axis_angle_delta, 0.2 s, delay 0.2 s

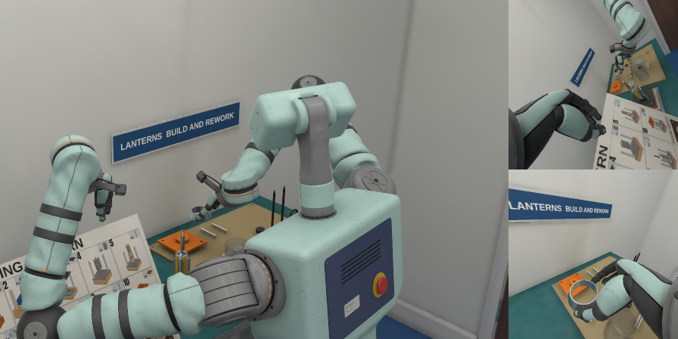R 476 -150 185, 57 23 -79, 37 -93 0, 29, tips 13 10 105, 13 66 105, 5 38 53. L 426 200 324, 10 -14 -99, -58 80 -17, 9, tips 13 -29 105, 18 -50 105, 4 -50 106. Base. Camera -573 1013 957, 57 -73 -39, -78 -63 5

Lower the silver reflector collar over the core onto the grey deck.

right position: -3.4 8.5 -0.3; rotation: 0.01 0.00 1.00 15.2; gripper: 1.4; thumb: 0.1 1.2 -0.1; index: 0.1 -1.1 -0.1; middle: 0.0 0.0 0.0
left position: 0.0 0.1 0.0; gripper: 0.8; index: 0.0 0.0 -0.1; middle: 0.0 0.0 0.0
base: 0.0 0.0 0.0
